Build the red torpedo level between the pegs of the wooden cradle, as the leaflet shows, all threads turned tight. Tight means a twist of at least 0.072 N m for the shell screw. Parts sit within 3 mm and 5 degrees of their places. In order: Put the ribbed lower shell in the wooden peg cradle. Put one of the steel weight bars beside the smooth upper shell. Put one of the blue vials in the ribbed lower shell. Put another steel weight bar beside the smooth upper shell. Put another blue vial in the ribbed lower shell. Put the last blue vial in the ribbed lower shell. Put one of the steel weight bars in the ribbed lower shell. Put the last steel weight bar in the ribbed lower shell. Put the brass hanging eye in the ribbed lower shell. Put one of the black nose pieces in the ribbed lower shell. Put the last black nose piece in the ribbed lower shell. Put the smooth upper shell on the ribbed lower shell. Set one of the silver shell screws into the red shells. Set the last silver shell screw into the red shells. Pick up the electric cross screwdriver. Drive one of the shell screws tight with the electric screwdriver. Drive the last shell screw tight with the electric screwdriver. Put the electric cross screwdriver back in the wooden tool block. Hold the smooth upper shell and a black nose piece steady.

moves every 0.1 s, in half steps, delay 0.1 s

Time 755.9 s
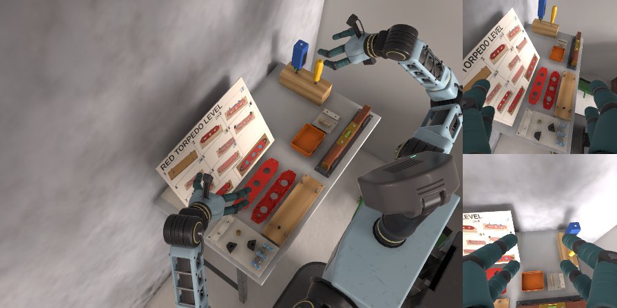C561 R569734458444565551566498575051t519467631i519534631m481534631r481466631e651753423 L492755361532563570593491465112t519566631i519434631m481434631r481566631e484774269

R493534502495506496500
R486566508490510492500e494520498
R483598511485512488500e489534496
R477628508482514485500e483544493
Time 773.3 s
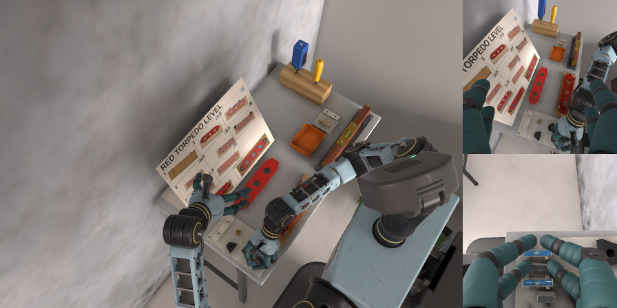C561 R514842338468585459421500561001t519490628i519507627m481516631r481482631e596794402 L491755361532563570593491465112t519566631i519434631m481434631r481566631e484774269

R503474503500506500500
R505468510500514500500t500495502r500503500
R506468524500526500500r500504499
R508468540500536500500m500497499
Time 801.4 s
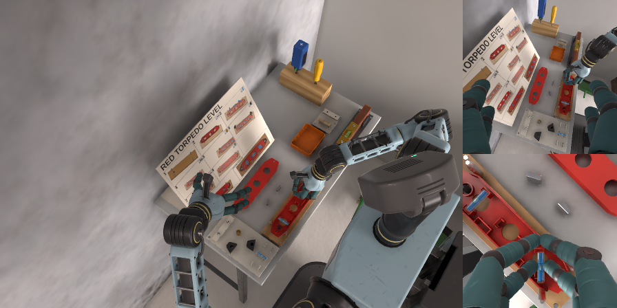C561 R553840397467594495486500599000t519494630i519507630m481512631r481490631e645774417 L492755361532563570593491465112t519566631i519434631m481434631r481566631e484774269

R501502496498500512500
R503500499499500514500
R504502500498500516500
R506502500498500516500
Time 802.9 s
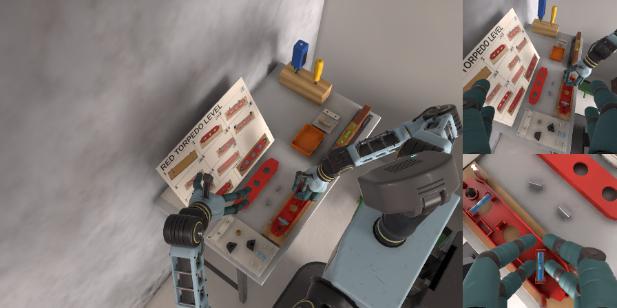C561 R553840396454589494486499599010t519486631i519513631m481514631r481487631e650769417 L492755361532563570593491465112t519566631i519434631m481434631r481566631e484774269

R478468468499522502500
R465468448499532502500
R445472425500538500500
R433476407499540502500e427628405
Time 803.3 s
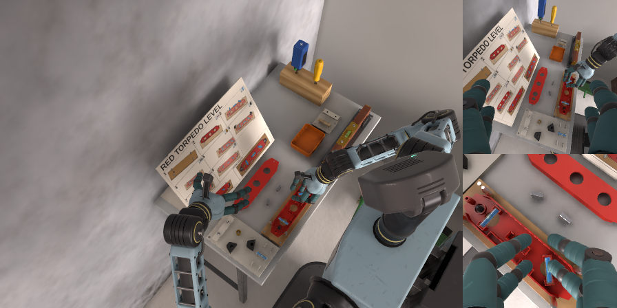C561 R550835392453588498496500600017t519483632i519517631m481517631r481483631e649774414 L492755361532563570593491465112t519566631i519434631m481434631r481566631e484774269

R425480396501540503500e408624393
R422486392501538503500e397606389
R422490390501536503500e390586384
R422492390499534502500e390566384
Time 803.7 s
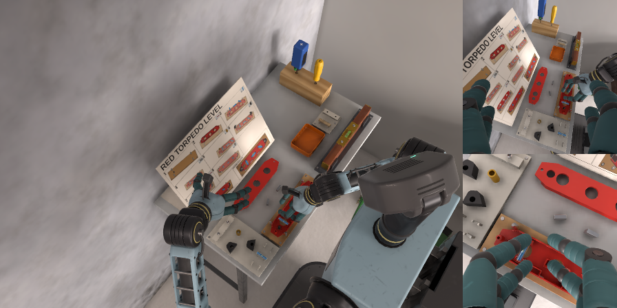C561 R539832377454588509519500598017t519483632i519517631m481517631r481483631e635795397 L491755361532563570593491465112t519566631i519434631m481434631r481566631e484774270

R423496389499534502500e391546383
R424500391499536502500e395528384
R430504398501540503500e405514392
R440508410501540503500
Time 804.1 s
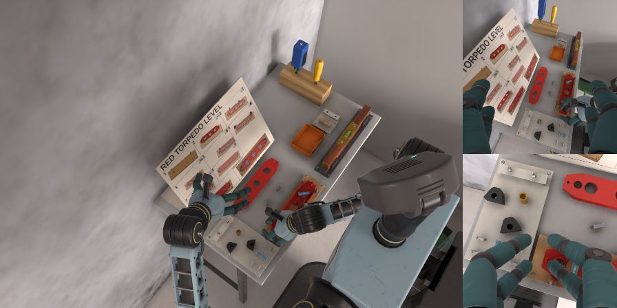C561 R525832359457588519539500592017t519483632i519517631m481517631r481483631e617804377 L491755361532563570593491465112t519566631i519434631m481434631r481566631e484774270

R457512434501534503500
R474512458499526502500
R488510480499516502500
hold
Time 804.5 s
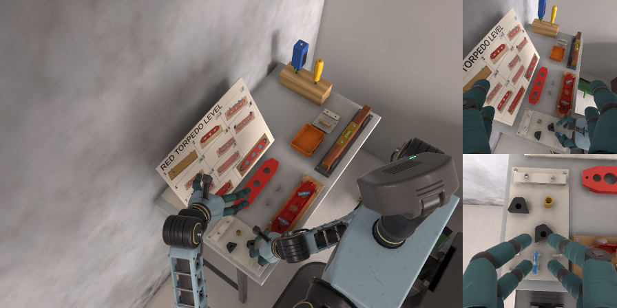C561 R517834347461587529558499582017t519483632i519517631m481517631r481483631e606804363 L491755361532563570593491465112t519566631i519434631m481434631r481566631e484774270

hold
hold
hold
hold
hold
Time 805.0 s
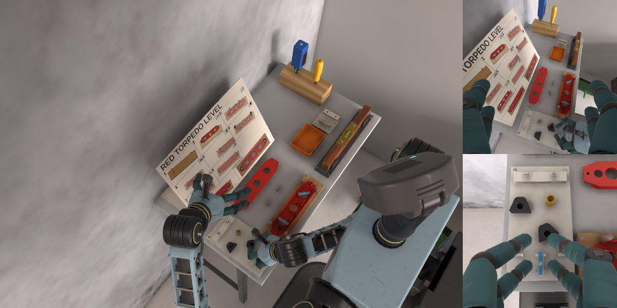C561 R516834346461587530560500580017t519483632i519517631m481517631r481483631e605804361 L491755361532563570593491465112t519566631i519434631m481434631r481566631e484774270

hold
hold
R504498501
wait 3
R502512501
R502526501499502502500
R502534501
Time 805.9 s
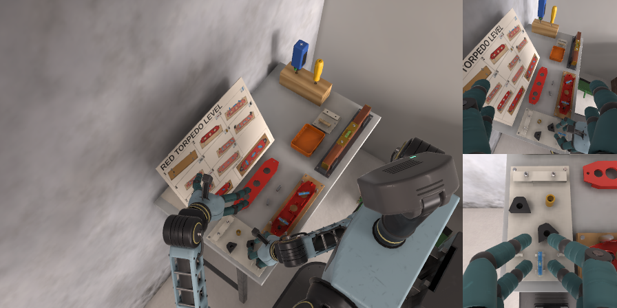C561 R516835346461587530560500580017t519483632i519517631m481517631r481483631e605804362 L491755361532563570593491465112t519566631i519434631m481434631r481566631e484774269

R504532501
R502524501
R503520499
R503512499
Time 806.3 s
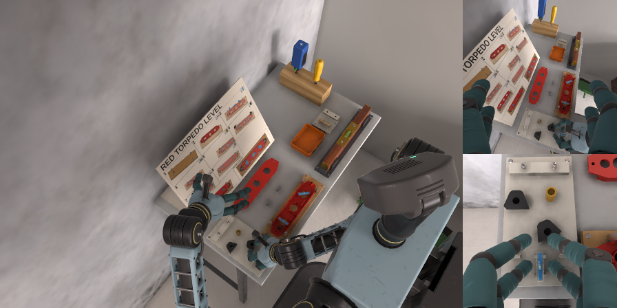C561 R516840346461587530561500579017t519483632i519517631m481517631r481483631e606804362 L491755361532563570593491465112t519566631i519434631m481434631r481566631e484774269

hold
hold
hold
Rt500506500i500495500m500495500r500506500
R504498501
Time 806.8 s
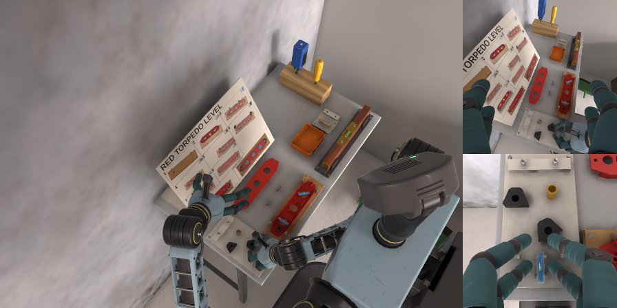C561 R516842346461587530561500579017t519483632i519517631m481517631r481483631e606804362 L491755361532563570593491465112t519566631i519434631m481434631r481566631e484774269

Rt500506500i500495500m500495500
Rt500506500i500495500m500495500r500506500
Rt500506500i500495500m500495500r500506500
R502500501t500506500i500495500m500497500r500503500
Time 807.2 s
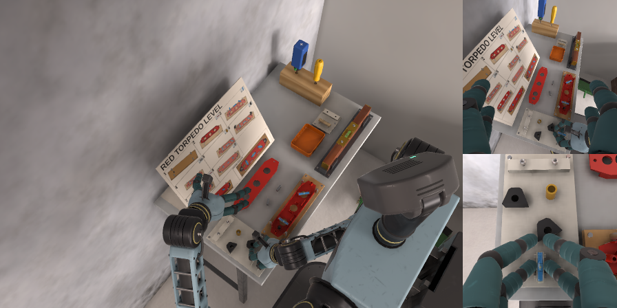C561 R516842346461587530561500579004t519491632i519511631m481512631r481489632e607804362 L491755361532563570593491465112t519566631i519434631m481434631r481566631e484774269

Ri500495500m500500499r500500499
Rt500502499i500498499m500495498r500505498
Rt500505497i500493497m500490496r500510496
R502498501t500503497i500496497m500492497r500508497
R502490501i500496498m500493498
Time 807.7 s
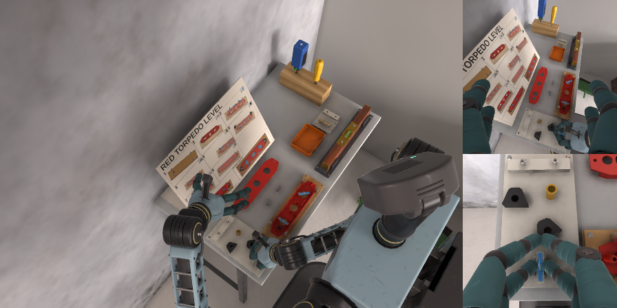C561 R516842346461587530561500579000t519495631i519508631m481511631r481490631e607804362 L491755361532563570593491465112t519566631i519434631m481434631r481566631e484774270

R504480501500498500500t500503499
R505472504500488500500e500502517
R508472507498478499500
R511474515499466497500
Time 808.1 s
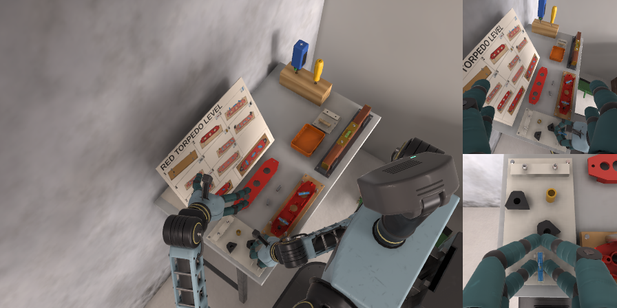C561 R517839346460587528558500581000t519495631i519508631m481511632r481490631e607804362 L491755361532563570593491465112t519566631i519434631m481434631r481566631e484774270

R515476521499458497500
R521478528499454497500t500502498
R526482534499452497500i500497498
R530484539498452495500
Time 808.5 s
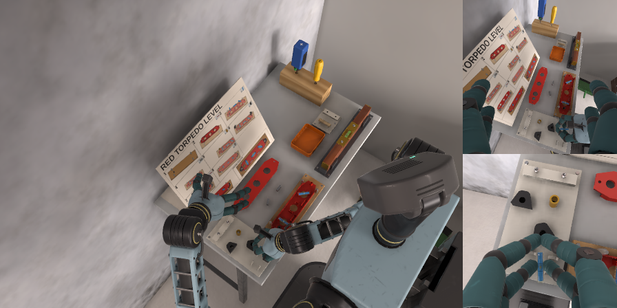C561 R519835349456588517537500593000t519495631i519508631m481511632r481490631e610805370 L491755361532563570593491465112t519566631i519434631m481434631r481566631e484774270

R532486545500452496500t500502499e532490579
R535488548500452496500
R538490551500452496500
R541492555500452496500
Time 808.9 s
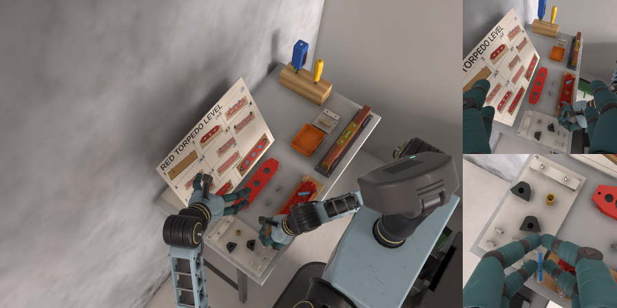C561 R524833357455589505510500599000t519495630i519508630m481511632r481490631e616803382 L491755361532563570593491465112t519566631i519434631m481434631r481566631e484774269

R543494555500452496500
R543498555500452496500
R543500555500452496500
R542502553501452496500
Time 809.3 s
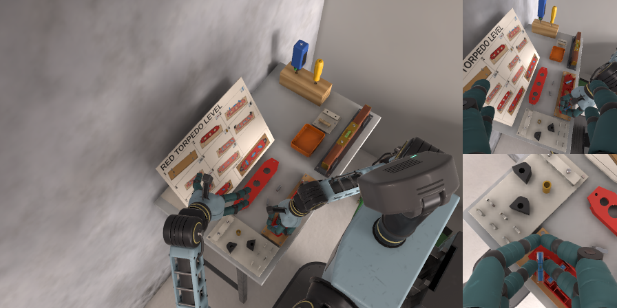C561 R531832365458590492482500598000t519495630i519508630m481511632r481490631e623799396 L491755361532563570593491465112t519566631i519434631m481434631r481566631e484774269

R542502553501452496500
R541506550501452496500
R538508547502452494500
R535510542502452494500
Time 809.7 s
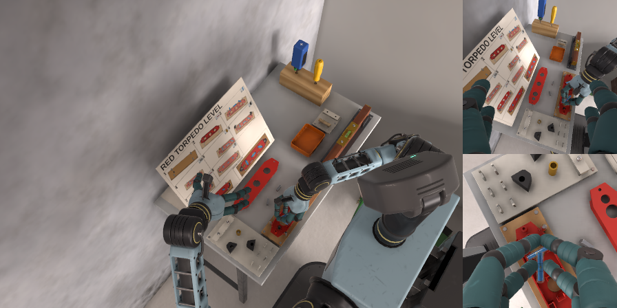C561 R538833374464591482455500589000t519495630i519508630m481511632r481490631e629791407 L491755361532563570593491465112t519566631i519434631m481434631r481566631e484774269

R533510536501452496500
R529514531501452496500
R523514524503454497500
R517518517503460497500
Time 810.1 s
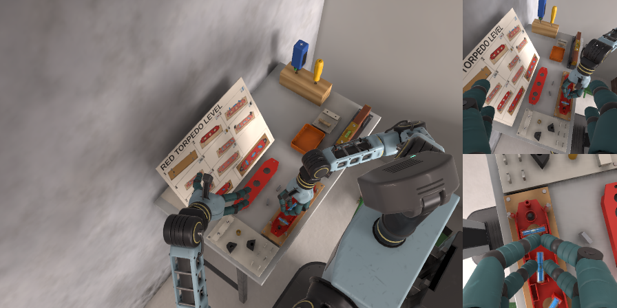C561 R543835380472592474432501574000t519495630i519508630m481511632r481490631e632784414 L491755361532563570593491465112t519566631i519434631m481434631r481566631e484774269

R513516510503470499500
R509512505501480498500
hold
R502502501
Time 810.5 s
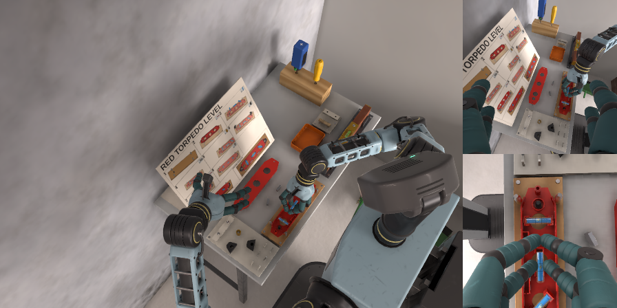C561 R545837382478593471421501561000t519495630i519508630m481511632r481490631e631782417 L491755361532563570593491465112t519566631i519434631m481434631r481566631e484774269

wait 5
R501498496
hold
hold
R501500498
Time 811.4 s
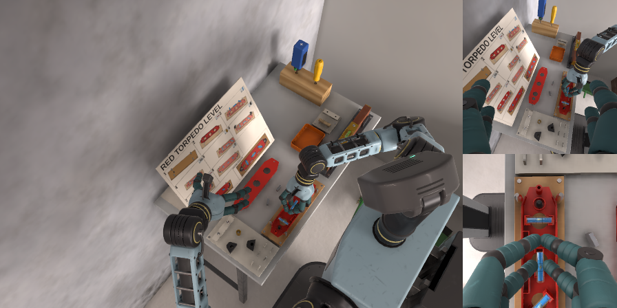C561 R545838382479593470420501560000t519495630i519508630m481511632r481490631e631782417 L491755361532563570593491465112t519566631i519434631m481434631r481566631e484774269

hold
hold
R502510501502502501500
R503518499501504503500
R503518499498504506500
